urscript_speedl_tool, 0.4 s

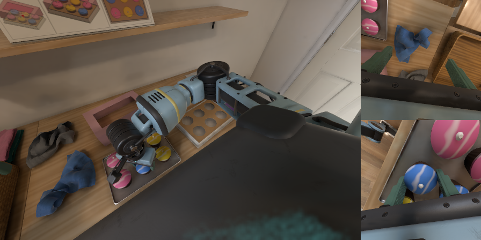R -140 469 164, 0 100 0, -98 -1 18, 60. L -417 255 48, 0 100 0, -81 0 -58, 110. Base. Head -35 50. Camera 511, 0 77 64, 100 0 0

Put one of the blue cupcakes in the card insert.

speedl(in_tool([-0.001, -0.001, -0.107, 0.00, 0.00, 0.00]), a=5) # right
rq_move(126) # right
speedl(in_tool([0.000, 0.000, 0.000, 0.00, 0.00, 0.00]), a=5) # left
rq_move(0) # left
set_base([0.000, 0.000, 0.000])
set_head([0.00, 0.00])
